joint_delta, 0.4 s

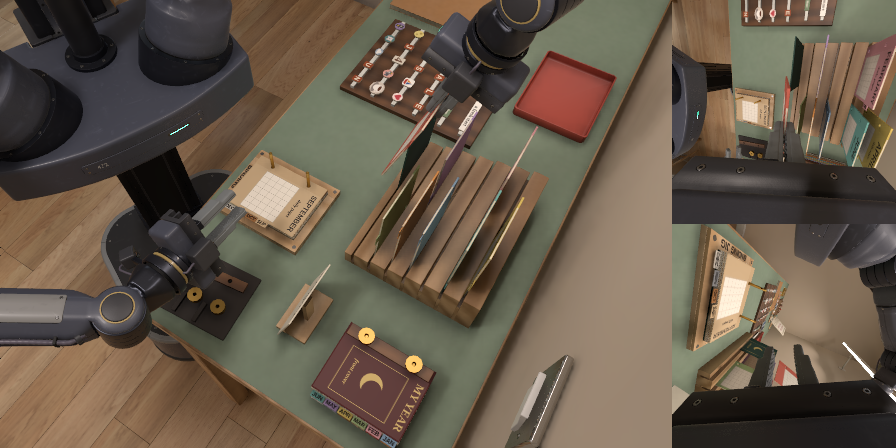R joints 43 94 62 96 -19 53 -36, 381 57 953, -39 92 -10, -46 -9 88, 25. L joints 10 36 -1 62 -14 97 -74, 494 340 1103, -31 -13 -94, 86 39 -33, 2. Torso joints 583. Base. Camera 827 -42 1654, -41 26 -87, 56 83 -1

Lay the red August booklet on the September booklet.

R513509564496502543419500 L462525521611559503588498 B500500500
